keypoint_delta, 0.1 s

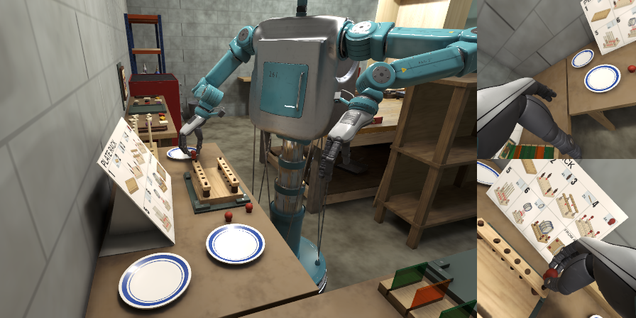R -169 387 979, 9 100 -1, -91 7 -41, 18, tips 16 31 125, 24 64 125, 6 64 126. L 239 274 601, 0 100 0, 69 0 72, 96, tips 15 12 123, 21 -106 124, 4 -106 125. Base. Camera 516, 0 39 92, 100 -1 0

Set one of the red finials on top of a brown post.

R515491450492500491519499503t501512496i499495498m500493497 L500500500500500500500500500
